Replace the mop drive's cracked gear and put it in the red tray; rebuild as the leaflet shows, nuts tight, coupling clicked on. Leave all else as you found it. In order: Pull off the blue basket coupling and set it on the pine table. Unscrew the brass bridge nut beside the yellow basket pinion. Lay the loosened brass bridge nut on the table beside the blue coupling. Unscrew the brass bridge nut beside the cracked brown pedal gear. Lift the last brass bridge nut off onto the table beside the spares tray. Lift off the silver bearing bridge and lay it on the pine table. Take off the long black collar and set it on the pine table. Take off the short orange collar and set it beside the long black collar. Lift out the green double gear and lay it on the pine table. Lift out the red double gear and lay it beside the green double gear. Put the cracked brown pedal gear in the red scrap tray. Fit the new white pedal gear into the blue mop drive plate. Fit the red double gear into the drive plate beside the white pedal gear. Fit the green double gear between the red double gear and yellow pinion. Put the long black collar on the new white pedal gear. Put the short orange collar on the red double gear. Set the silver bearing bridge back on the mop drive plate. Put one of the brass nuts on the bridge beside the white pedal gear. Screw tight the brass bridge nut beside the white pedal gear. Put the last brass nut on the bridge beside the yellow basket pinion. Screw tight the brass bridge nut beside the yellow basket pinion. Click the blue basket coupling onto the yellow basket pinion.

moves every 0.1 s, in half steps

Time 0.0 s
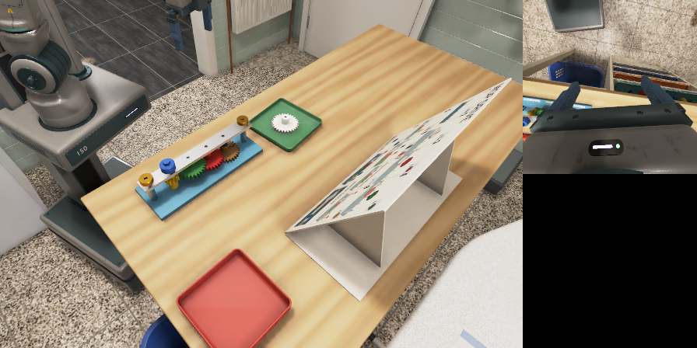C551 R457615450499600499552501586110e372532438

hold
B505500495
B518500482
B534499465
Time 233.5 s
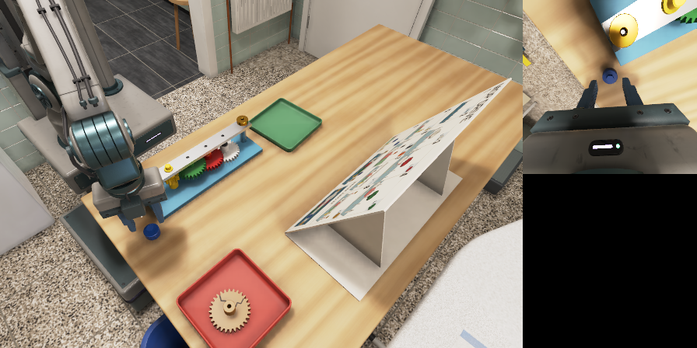C551 R444644328500600500593500536044e405538393

R499498502500500500500
R500512500
R500534500
R501550498
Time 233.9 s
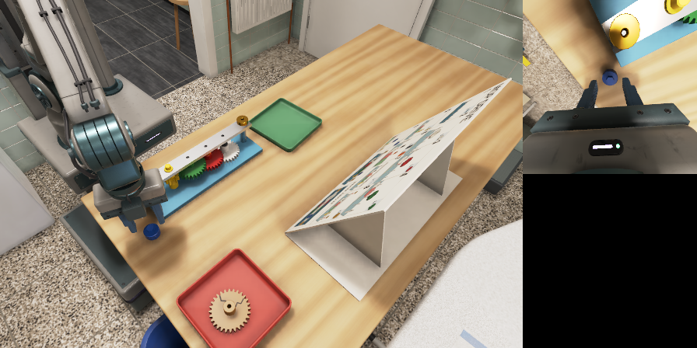C551 R444647328500600500593500536044e406539392

R502548501
R500534500
R500516500
hold
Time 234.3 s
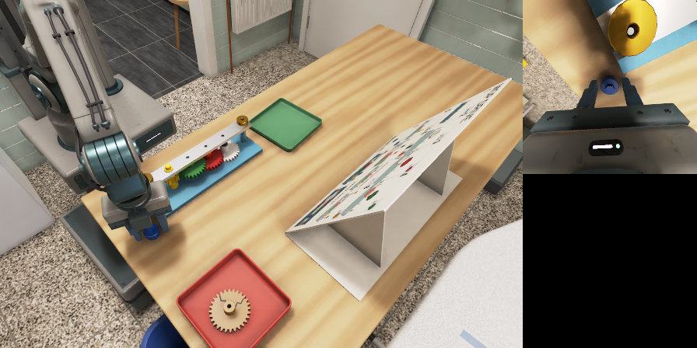C551 R444654328500600500593500536044e410541389

hold
R500500500500500500460
R500500500500500500460
R500500500500500500469
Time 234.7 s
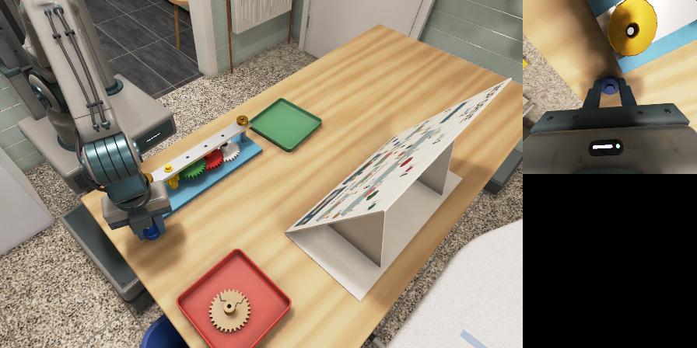C551 R445654328500600500593500536031e410541389

hold
R500496500
R500480500
R501458504
R503428516
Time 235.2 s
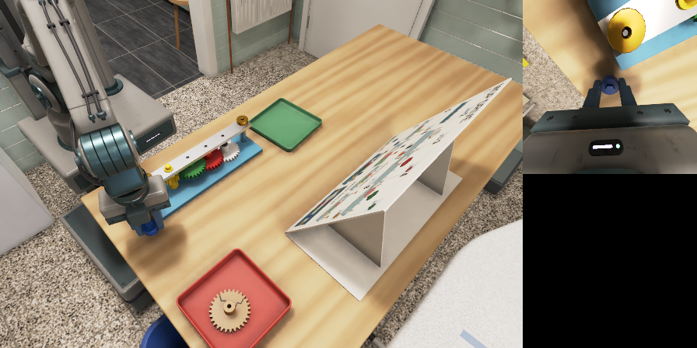C551 R445649329500600500593500536031e408540391

R506408532
R511406554
R515420575
R520436589
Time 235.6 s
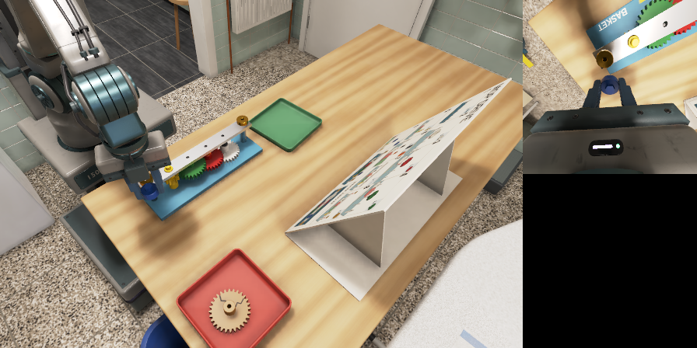C551 R447631341500600499593500536031e397534401

R522448596
R519460585
R515470567
R509482537502500501500
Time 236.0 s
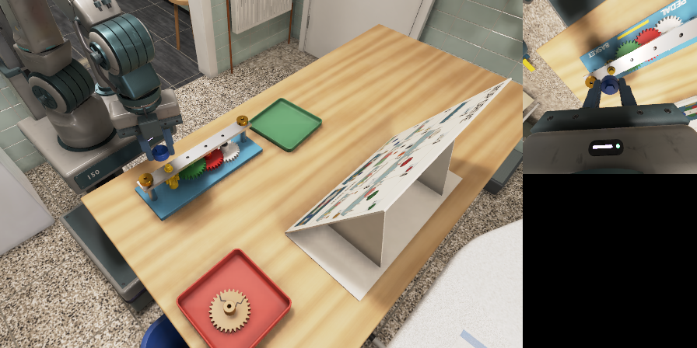C551 R451623356500600499593500536031e388532409

R504494514
hold
hold
R500526500
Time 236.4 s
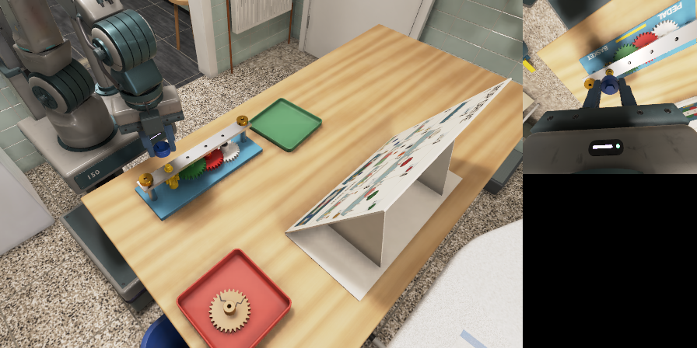C551 R451623357500600500593500536031e387532410

R501550498
R501554498
R501540498
R500528500
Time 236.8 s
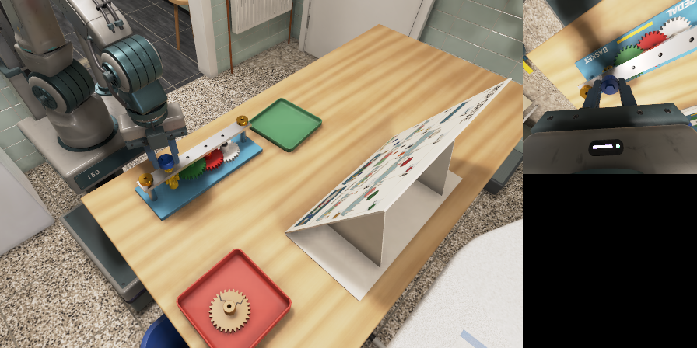C551 R451633357500600500593500536031e391532408

R500524500
R500520500
R500522500
R500522500
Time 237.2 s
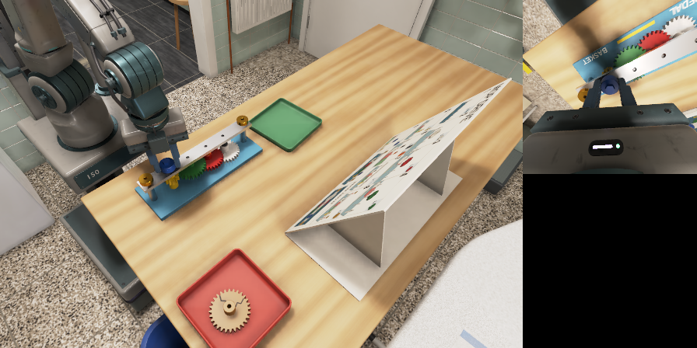C551 R452636357500600500593500536031e393533407

hold
hold
R500506500
R500498500
R500492500
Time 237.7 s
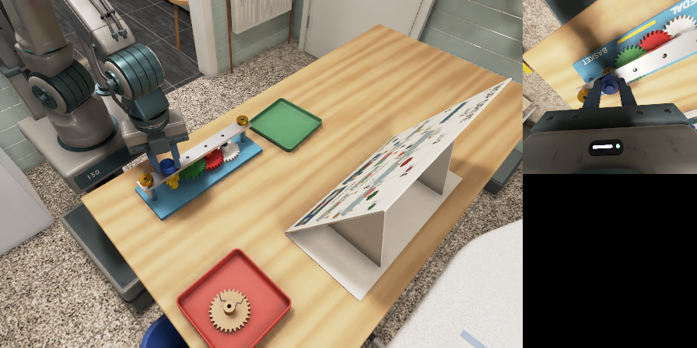C551 R452636357500600500593500536031e393533407

R500486500
R500488500
hold
hold
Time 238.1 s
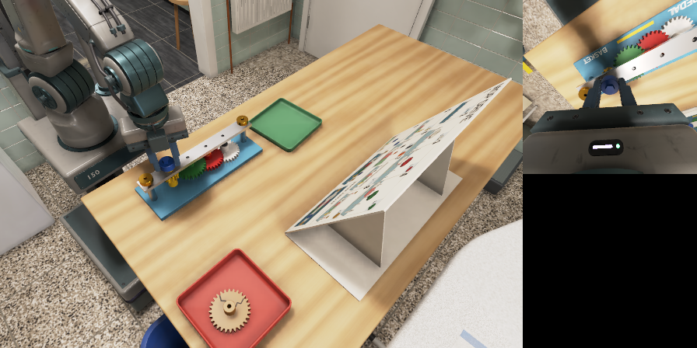C551 R452634357500600500593500536031e392532408

R500506500
R500514500
hold
R500504500
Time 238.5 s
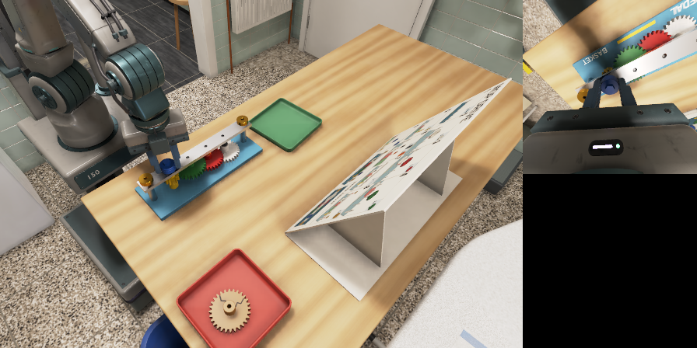C551 R452636357500600500593500536031e393533407

hold
hold
R500500500500500500514
hold
hold
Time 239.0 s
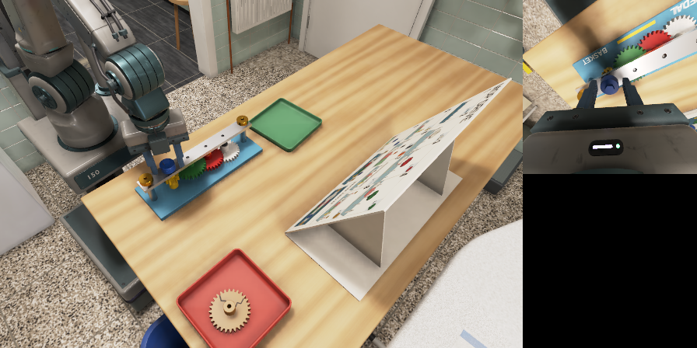C551 R452636357500600500593500536045e393533407

hold
R497492501
R497476503
R490452509
R481432519
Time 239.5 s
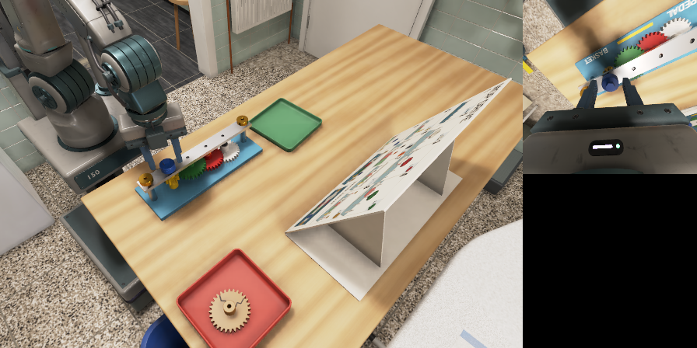C551 R451631358500600500593500536045e390532409

R474420527
R471416530
R474424527
R478440522
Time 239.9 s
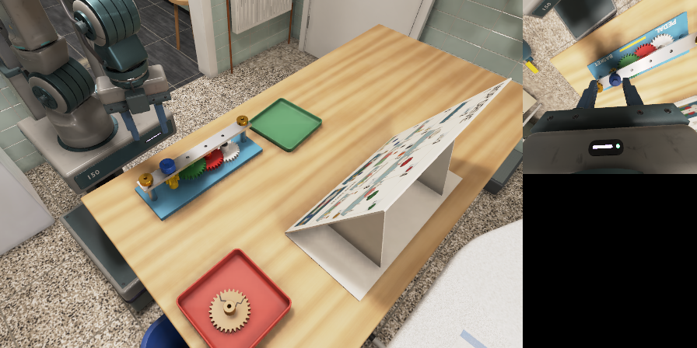C551 R445614363501600500593500536045e377531415

R487462514
R496482507
R499496502
hold
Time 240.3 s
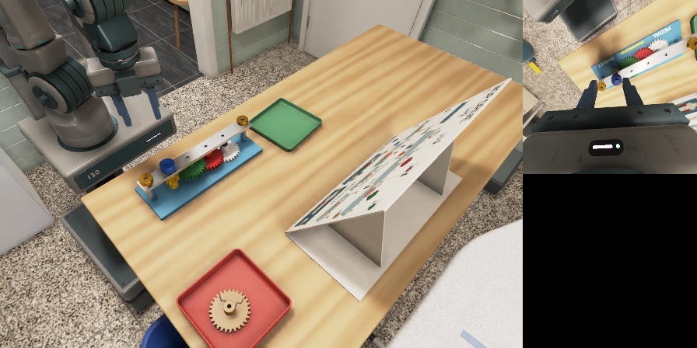C551 R444609365500600500593500536045e373531416

hold
hold
hold
hold
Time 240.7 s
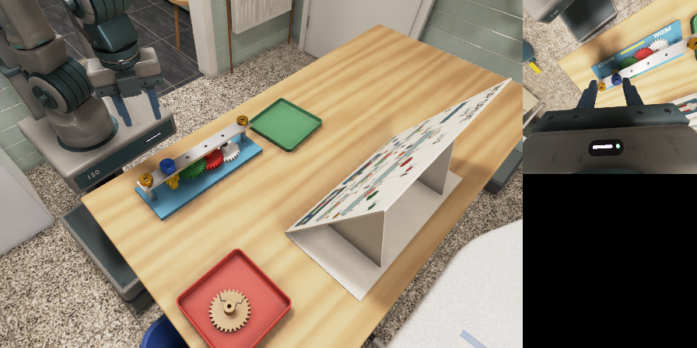C551 R444609365500600500593500536045e373531416

hold
hold
hold
hold
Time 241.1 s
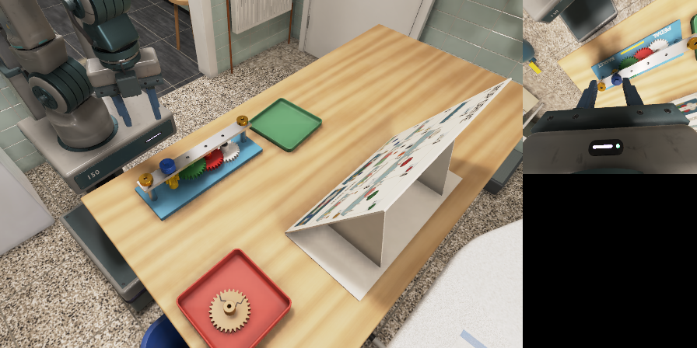C551 R444609365500600500593500536045e373531416

done
